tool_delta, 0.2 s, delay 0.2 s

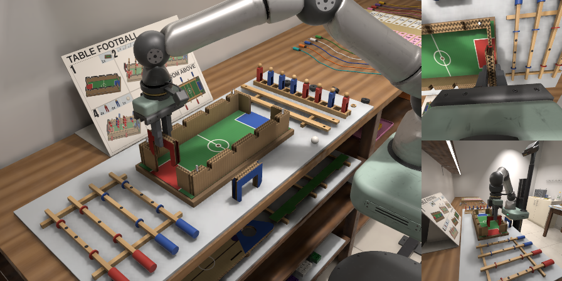R -135 566 836, 0 100 0, -69 0 -72, 16. Base. Camera 715, -2 57 82, 100 4 0

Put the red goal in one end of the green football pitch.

R500500512500500500497 B500500500
